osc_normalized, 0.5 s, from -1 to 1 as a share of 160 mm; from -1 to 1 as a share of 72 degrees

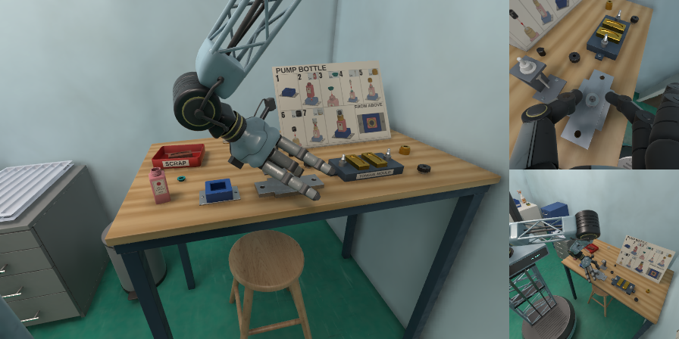R 317 525 63, 68 28 -68, 43 -90 5, 40, tips 0 -33 176, 30 122 159, 0 30 178, -30 125 157. Base. Camera 183 -10 338, 9 89 -45, 99 -12 -4

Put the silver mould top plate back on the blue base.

[-0.002, 0.009, -0.141, -0.007, -0.002, 0.000, 0.62, 0.000, 0.045, -0.001, 0.000, -0.001, 0.008, 0.000, -0.043, 0.000, 0.000, 0.000, 0.000, 0.000, 0.000, 0.000]
